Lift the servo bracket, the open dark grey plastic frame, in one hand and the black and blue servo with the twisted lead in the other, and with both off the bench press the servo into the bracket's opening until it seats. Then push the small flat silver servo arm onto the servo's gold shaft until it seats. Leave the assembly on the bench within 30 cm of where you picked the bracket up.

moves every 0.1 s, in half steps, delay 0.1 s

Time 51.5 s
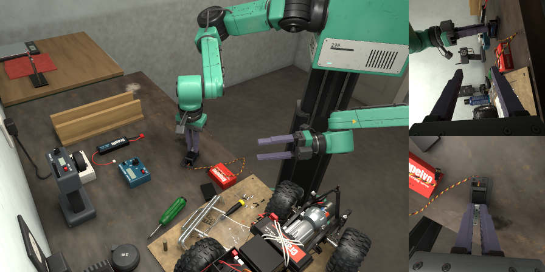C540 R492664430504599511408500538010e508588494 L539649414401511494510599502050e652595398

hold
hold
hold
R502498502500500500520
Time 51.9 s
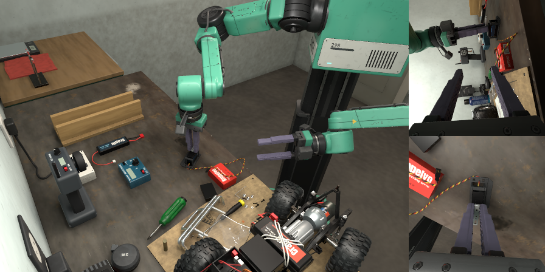C540 R492664430504599511408500538010e508588494 L539649414401511494510599502050e652595398

hold
hold
hold
R504492502500500500520
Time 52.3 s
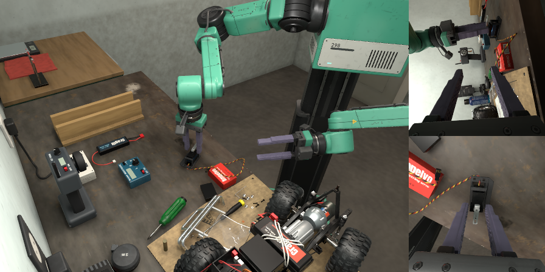C540 R492664430504599511408500538030e508588494 L539649414401511494510599502050e652595398

R502478502
R502458502
R504434502
R504426502
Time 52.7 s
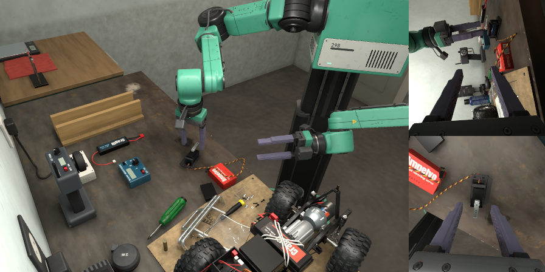C540 R492659430504599511408500538050e508588495 L539649414401511494510599502050e652595398

R502440502
R502462502
hold
R502494500
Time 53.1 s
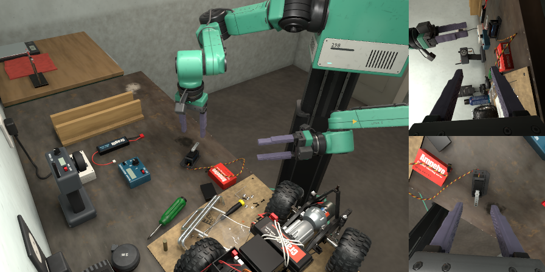C540 R493647430504599510408500538050e509589496 L539649414401510494510599502050e652595398

hold
R502498502
hold
hold
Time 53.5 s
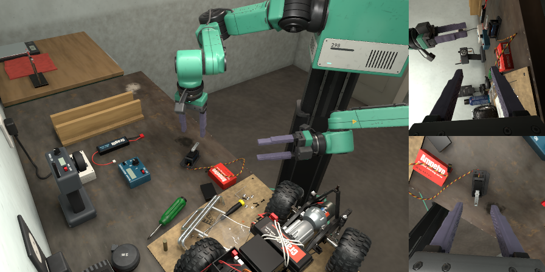C540 R492646430504599511408500538050e509589496 L539649414401511494510599502050e652595398

hold
hold
hold
hold
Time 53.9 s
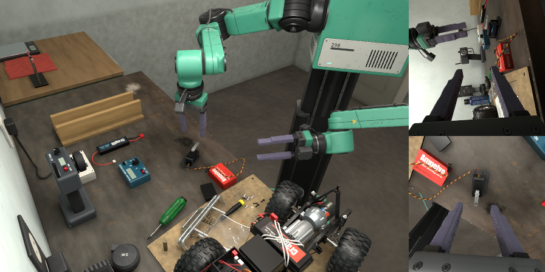C540 R492647430504599511408500538050e509589496 L539649414401511494510599502050e652595398

hold
hold
hold
hold
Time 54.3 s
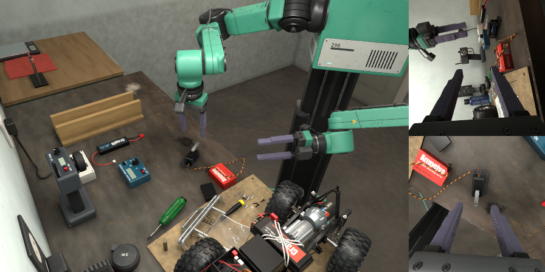C540 R492647430504599511408500538050e509589496 L539649414401511494510599502050e652595398

done
